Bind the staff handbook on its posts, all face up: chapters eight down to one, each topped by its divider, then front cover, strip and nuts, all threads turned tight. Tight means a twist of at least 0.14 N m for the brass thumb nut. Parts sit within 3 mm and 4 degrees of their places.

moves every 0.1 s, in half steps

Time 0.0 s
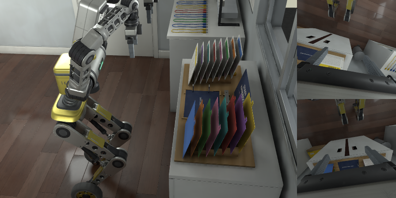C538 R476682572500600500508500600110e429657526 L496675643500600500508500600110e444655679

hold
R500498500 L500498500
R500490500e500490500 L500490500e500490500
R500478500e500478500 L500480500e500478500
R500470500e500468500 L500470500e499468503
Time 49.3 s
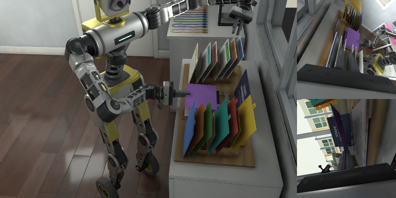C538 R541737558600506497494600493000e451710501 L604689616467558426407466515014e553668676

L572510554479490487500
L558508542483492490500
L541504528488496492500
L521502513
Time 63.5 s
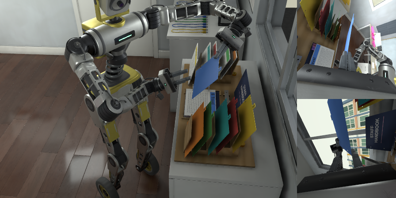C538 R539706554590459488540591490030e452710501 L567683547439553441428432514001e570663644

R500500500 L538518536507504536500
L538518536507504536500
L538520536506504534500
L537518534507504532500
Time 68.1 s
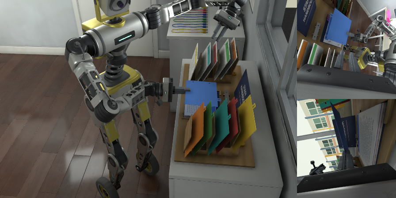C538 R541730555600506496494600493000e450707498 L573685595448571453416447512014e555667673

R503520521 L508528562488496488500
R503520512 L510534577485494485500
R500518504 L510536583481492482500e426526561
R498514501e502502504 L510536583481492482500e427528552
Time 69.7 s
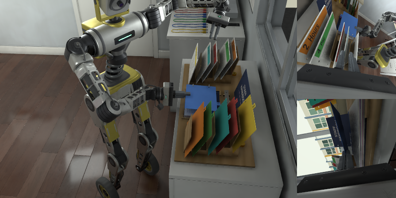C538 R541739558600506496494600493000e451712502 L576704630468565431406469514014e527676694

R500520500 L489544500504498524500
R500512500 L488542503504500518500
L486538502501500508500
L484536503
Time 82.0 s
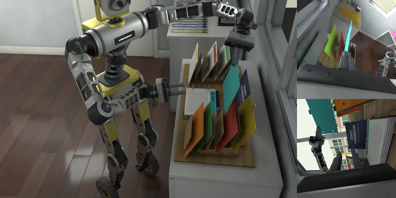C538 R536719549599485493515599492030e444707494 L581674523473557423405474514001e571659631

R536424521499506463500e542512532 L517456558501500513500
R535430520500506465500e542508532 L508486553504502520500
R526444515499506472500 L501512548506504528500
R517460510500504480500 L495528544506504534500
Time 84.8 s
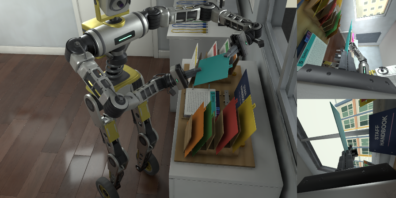C538 R552699552591460488539591491000e459707504 L579688559428525435460409510001e569672646

hold
L500500500500500500516
hold
hold
hold
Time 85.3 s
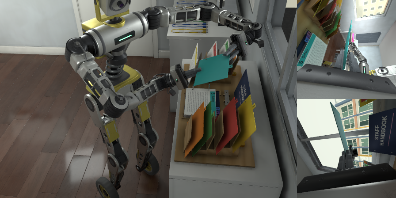C538 R552700552591460488539592491000e458707504 L579689559428525435460409510017e569672646

R498502501 L503500503
R488514503499500503500e497498497 L515496513
R476528506499498507500 L525492526
R474544505501496517500 L523488542501502493500
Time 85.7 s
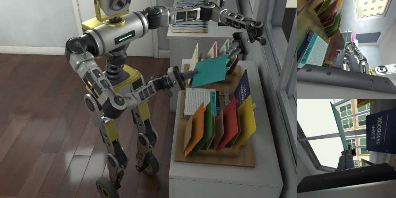C538 R549704553593464489535593491000e457707503 L583687563428525435460409510017e569671646

R477564503501496528500 L516488552502506484500
R477568503499494533500e477502484 L497492554505508476500
R477568503500494535500e481496482 L481496552508508473500
R479568503502494534500e483498486 L472498552509510470500
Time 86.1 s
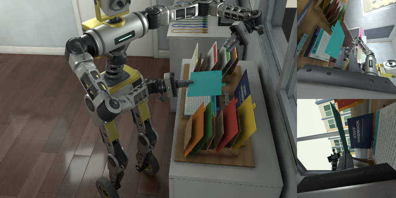C538 R544719554599488493511599492000e452708499 L582686575431541440444418509017e567668654

R480566504501494532500e485496487 L472498552508510468500
R484552503501496526500 L475498553508510468500
R489534500501496517500 L475496553506510469500
R494518501500498509500 L476496550506510469500
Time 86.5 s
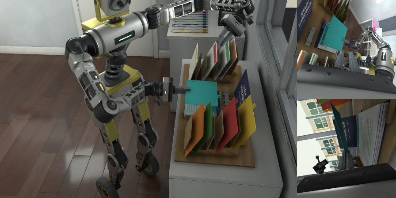C538 R541729554600506496494600493000e449707497 L576685586439560448426434510017e561666665

L477498547507510471500
L482498539506508478500
L488498527504506485500
L494498511503504492500
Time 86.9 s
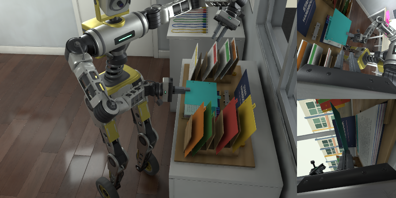C538 R541730554600506496493600493000e449707497 L572685594447571453417446511017e557666672

hold
L500500500
hold
hold
hold
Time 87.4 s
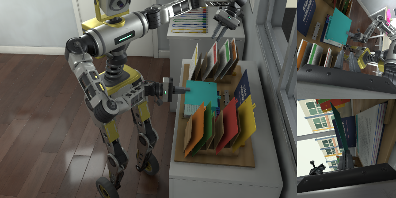C538 R541729554600506496494600493000e449707497 L572685594447571454417446512017e557666672

R501508513 L514506516494498496497
R503518523 L531512536488496492500
R502520519 L547518558482492488500
R500520511 L557522569478490486500
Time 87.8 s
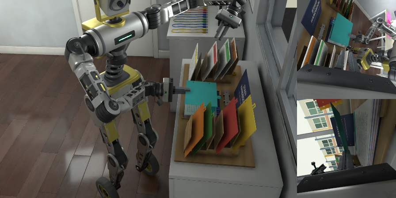C538 R541733558600506496494600493000e450710500 L579687601453570446414451513014e552667677

R500518504e501508506 L561522574475490483500e463512536
R499516503e502504504 L564522575475490483500e469514529
R500514500 L564522575475490483500e476510519
R500512500 L558522571477490484500
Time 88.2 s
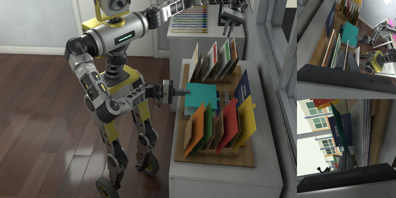C538 R541736558600506496494600493000e451711501 L593692618466563430407466514014e545669683

L547516556483492486500
R500502500 L533512540489496490500
L515506520494498496500
L504502505
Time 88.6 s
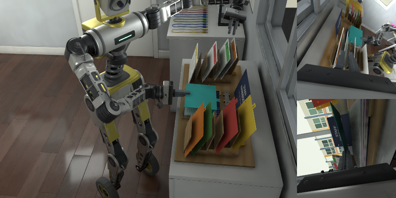C538 R541737558600506496493600493000e451712502 L600695627473557422404474514014e544669684

hold
hold
R500508500 L497512499501500506500
R500516500 L494526501502500514500
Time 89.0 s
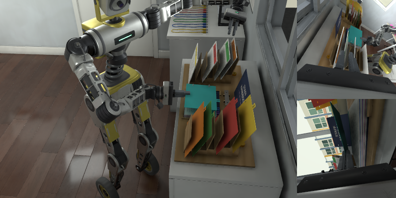C538 R541738558600506496494600493000e450712502 L600697627472557423405470513014e545669684

R500520500 L492538501503500523500
R500518500 L490544502504500524500
L487542501504500518500
R500502500 L483538501501500508500
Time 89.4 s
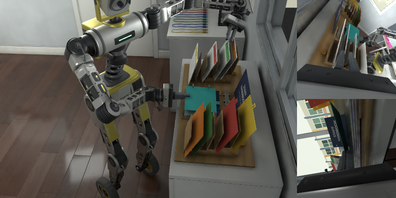C538 R541741558600506496494600493000e450714503 L597706627463554424411456512014e547669682

L483534501
L486532502
L492518501500500500500
hold
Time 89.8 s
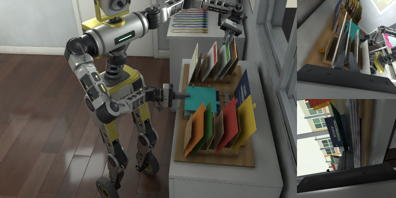C538 R541741558600506496494600493000e450714503 L595711628463553424411456512014e545669683

hold
R500500500500500500513 L500500500500500500486
hold
hold
hold
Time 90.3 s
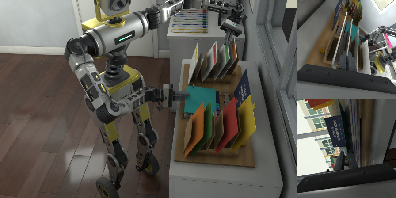C538 R541741558600506496493600493013e450714503 L595711628463554424411457512003e545669683

R497500497 L498496501
R486498482 L501476497499500494500
R474498466 L506452493498500486500
R465498454e464482463 L509428485497500479500
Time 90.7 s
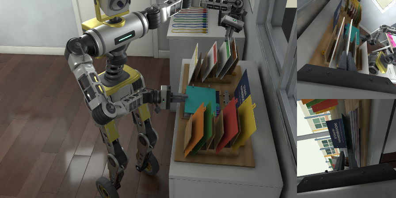C538 R537741553600506496493600493013e446713500 L596704627468556424408464512003e544669685

R461492452500500500517e461476461 L510412474497500477500
R464466463499500498500e466472463 L512412458495500485500
R474440481500500496500e478472470 L511418441496500491500
R499426498500502485500e500484489 L511424430
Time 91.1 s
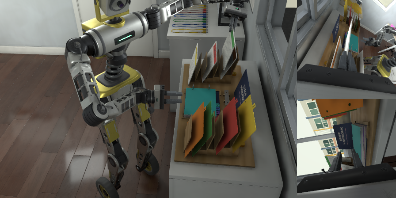C538 R530732547600503496496600493030e439707492 L598685616474558423404474513003e545669683

R520422511499506474500e519502509 L509428426
R532424519499506468500e532512523 L507434427499500503500
R535428520499506463500e539514529 L503444429501500506500
R535428520499506463500e543512533 L494468433502502514500
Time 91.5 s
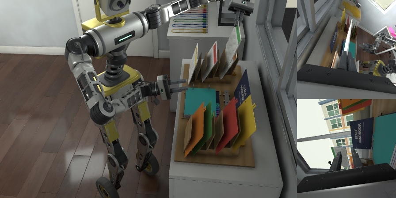C538 R537715551597478492521597492030e445708495 L599672600472557423405471513003e554666675

R535432520500506465500e543510533 L483496437504504524500
R527446517500506471500e534506529 L476516441505504531500
R518462512500504480500 L472526442505502535500
R509480505500502489500 L470528443505502535500
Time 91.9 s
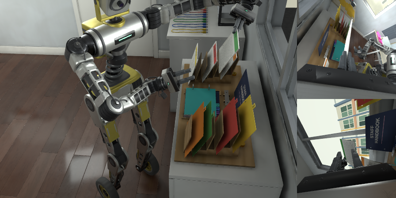C538 R543704554591460488539592491030e453709502 L593675586456552426416448514003e560665667

R503494501 L469528444506504534500
L470528443506504534500
L470528443507504536500
L470526443507504536500
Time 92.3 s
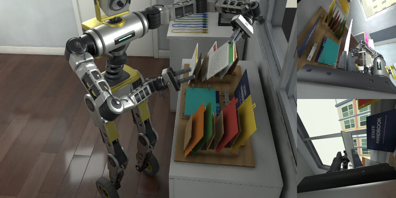C538 R543704554591459488540591490030e454710502 L587682574441541431433426513003e564667659

L472526442506504534500e521506458
L473526444506504534500e520506456
L474526446506504533500e517510455
L479520457505502526500
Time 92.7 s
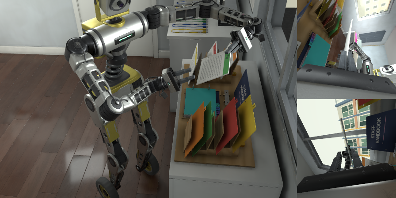C538 R543704554591460488540591490030e454710502 L581688561430528435455411511003e568669650

L487512471504502518500
L494506485500500511500
hold
hold
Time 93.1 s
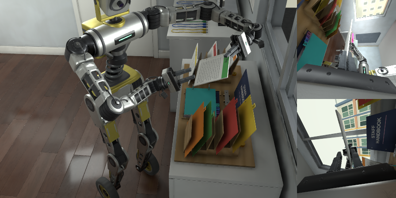C538 R543704554591460488540591490030e454710502 L580689558428524435461409510003e569670646

hold
R518492496
R539482494
R544480496
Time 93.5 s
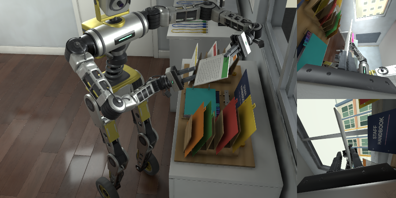C538 R547702553591459488540591490030e456708503 L579689558428524435460409510003e569670646

R538484496
R523490497
hold
hold
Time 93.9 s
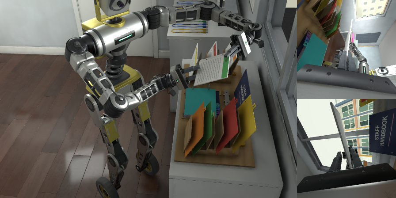C538 R553700552591459488540591490030e458707504 L580689558428524435460409510003e569670646

R498500501500500500470
hold
hold
R500500500
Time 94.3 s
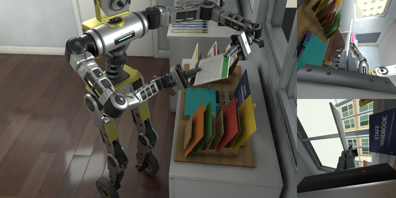C538 R552700552591460488540591490003e458707504 L579689559428524435461409510003e569670646

L500500500500500500514
hold
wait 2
R498502501 L501500502
R486512504499500503500 L513496514
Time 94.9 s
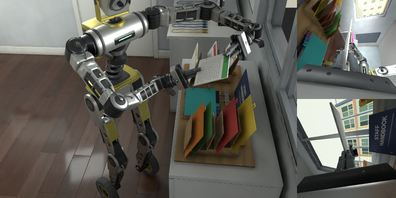C538 R552700552591460488539591491003e458707504 L580689559428524435461409510017e569670646

R476526504499498507500 L526490528501502497500
R474546505499496518500e481504487 L525486541503504492500
R477564503501496528500e479500483 L516486550502504486500
R477566503501494532500 L497492554505506476500
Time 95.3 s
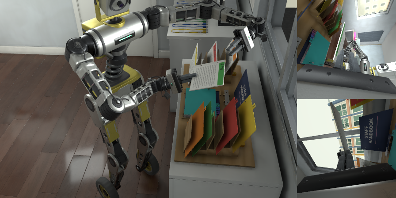C538 R547710553596472490527596491003e454708501 L584686567428529437455411509017e569669649

R478568505500494535500 L480496553507510471500
R479568503500494535500 L474498551508510468500
R479566503501494532500e485496487 L474498551508510468500
R484552503502496523500e493494490 L475498553506510469500
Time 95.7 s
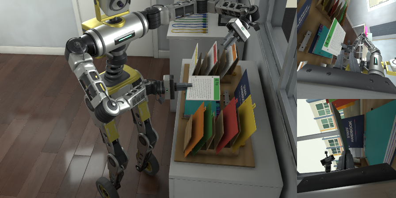C538 R542725554600498495501600493003e450708498 L579686579433549444436424509017e564666659

R487536501501498517500 L475498553507510471500
R494516501500498509500 L474496551509510470500
L477496547507510471500
L484496538506508478500
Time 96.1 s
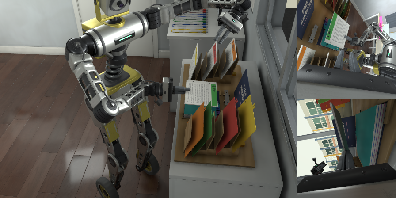C538 R540730554600506496493600493003e449707497 L574685590443566451421440511017e559666669

L488500527504506485500
L492500512
R500500500
L500500500500500500500
hold
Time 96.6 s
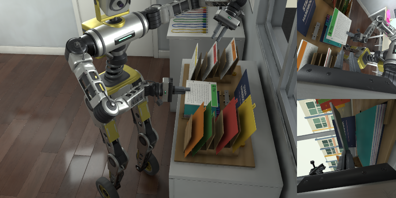C538 R541730554600506496493600493003e449708497 L572685594447571454417446511017e557666672

R502502504 L500500496500500500497
R502510514 L497504477497500499500
R502518525 L492508453496498495500
R502522519 L490514428493498494500
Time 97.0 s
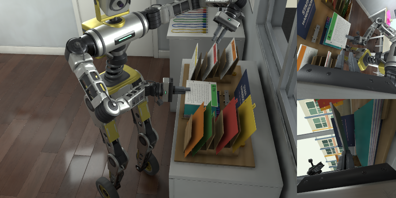C538 R541732557600506496494600493003e450710500 L572686588448571452416447512014e558666670

R501522506 L487518407490496491500
R500520500 L486520399490496491500
R499516498 L486518399490496491500
R500510500 L488518398490494491500e524490450
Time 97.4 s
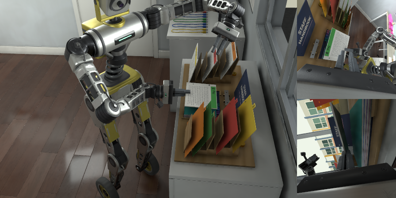C538 R541736558600506496494600493003e450712501 L569690567454570446413453514014e564666660

L486518399489494490500
L486516399489496490500
L486520399490496491500
L488520398490494491500
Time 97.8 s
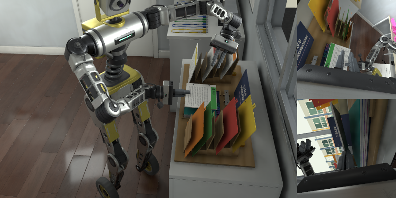C538 R541737558600506496493600493003e450712502 L565694544460569439409461514014e569664647

L488518398487494490500
L488516398487496490500
L486518399490496491500
L487518401490494491500
